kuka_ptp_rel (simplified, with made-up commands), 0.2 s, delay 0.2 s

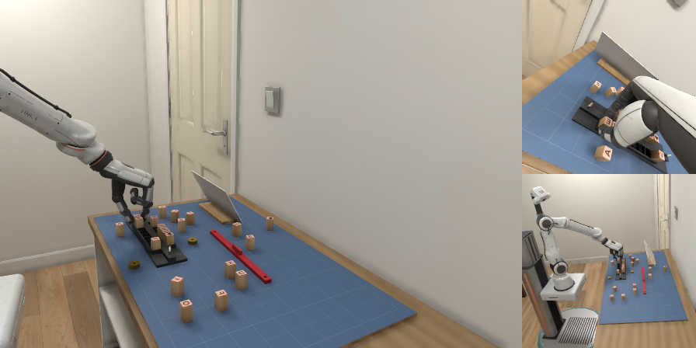R joints -39 -8 132 -56 34 61, 479 258 53, 6 0 -100, 99 10 6, 5, tips 22 48 176, 22 84 178, 10 64 89, -15 61 79, -31 60 72. Torso joints 359. Base. Camera 344 -891 489, 41 87 -26, 91 -42 3

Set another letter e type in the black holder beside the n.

PTP_REL {A1 0.07, A2 0.03, A3 0.00, A4 0.01, A5 -0.07, A6 -0.01}
GRIP(7.0)
SET_thumb({thumb_x -0.2, thumb_y -5.3, thumb_z 1.1})
SET_index({index_x -0.1, index_y 5.1, index_z 1.1})
